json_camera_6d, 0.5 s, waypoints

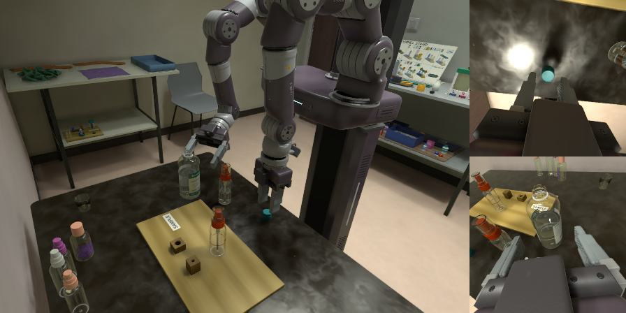R -109 9 897, -39 75 -53, -91 -24 34, 90. L 92 126 786, -5 88 48, -54 -43 72, 40. Base. Camera 537, 4 -88 -48
{"right": {"position": [-0.109, 0.009, 0.897], "rotation": [-0.130, -0.617, -0.776, -0.910, -0.235, 0.340], "gripper": 0.090}, "left": {"position": [0.092, 0.126, 0.786], "rotation": [-0.840, 0.223, -0.495, -0.541, -0.428, 0.724], "gripper": 0.040}, "base": [0.000, 0.000, 0.000]}

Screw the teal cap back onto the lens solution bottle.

{"right": {"position": [-0.116, 0.023, 0.886], "rotation": [-0.131, -0.618, -0.776, -0.910, -0.235, 0.340], "gripper": 0.090}, "left": {"position": [0.092, 0.143, 0.797], "rotation": [-0.840, 0.223, -0.495, -0.540, -0.428, 0.725], "gripper": 0.040}, "base": [0.000, 0.000, 0.000]}
